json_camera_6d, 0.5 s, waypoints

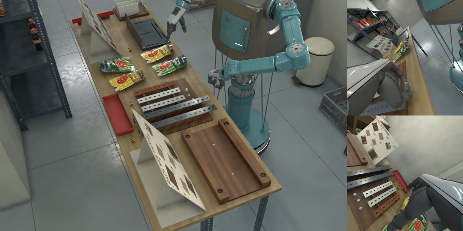R 11 -395 1840, 3 71 70, -75 48 -45, 72, tips 15 -12 123, 16 105 124, 6 44 74. L 208 -145 1906, -3 67 74, 67 56 -48, 0, tips 18 -36 106, 19 -55 108, 6 -45 64. Base. Camera 2178, -3 -71 -70
{"right": {"position": [0.011, -0.395, 1.840], "rotation": [0.662, 0.509, -0.550, -0.749, 0.482, -0.455], "gripper": 0.072, "thumb": [0.015, -0.012, 0.123], "index": [0.016, 0.105, 0.124], "middle": [0.006, 0.044, 0.074]}, "left": {"position": [0.208, -0.145, 1.906], "rotation": [0.741, -0.485, 0.465, 0.671, 0.564, -0.481], "gripper": 0.000, "thumb": [0.018, -0.036, 0.106], "index": [0.019, -0.055, 0.108], "middle": [0.006, -0.045, 0.064]}, "base": [0.000, 0.000, 0.000]}

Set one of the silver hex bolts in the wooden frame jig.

{"right": {"position": [0.011, -0.394, 1.840], "rotation": [0.662, 0.510, -0.549, -0.749, 0.482, -0.454], "gripper": 0.072, "thumb": [0.015, -0.012, 0.123], "index": [0.016, 0.106, 0.124], "middle": [0.006, 0.044, 0.074]}, "left": {"position": [0.350, -0.074, 1.811], "rotation": [0.827, -0.414, 0.380, 0.562, 0.624, -0.543], "gripper": 0.000, "thumb": [0.018, -0.039, 0.104], "index": [0.020, -0.052, 0.107], "middle": [0.006, -0.045, 0.064]}, "base": [0.000, 0.000, 0.000]}
